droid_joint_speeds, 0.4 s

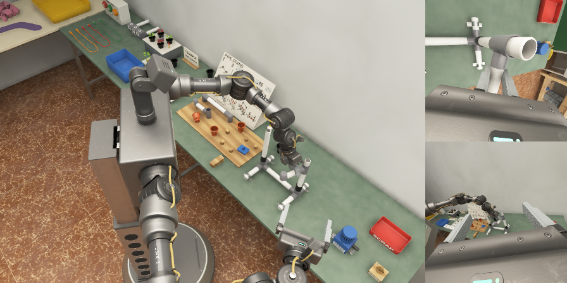R joints 48 97 -36 106 -11 49 -81, 479 -429 1411, 51 85 -11, 85 -52 -7, 110. L joints 82 8 -97 68 -54 -9 -13, 655 -4 996, 29 -33 -90, 28 -87 41, 24. Torso joints 868. Base. Camera 149 -856 2294, 10 64 -76, 99 -15 0

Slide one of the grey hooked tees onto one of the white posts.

[0.00, 0.00, 0.00, 0.01, 0.00, 0.00, 0.00, 0.00, -0.32, -0.24, -0.06, -0.43, 0.20, -0.30, 0.22, 1.00, 0.000, 0.000, 0.000, 0.000]
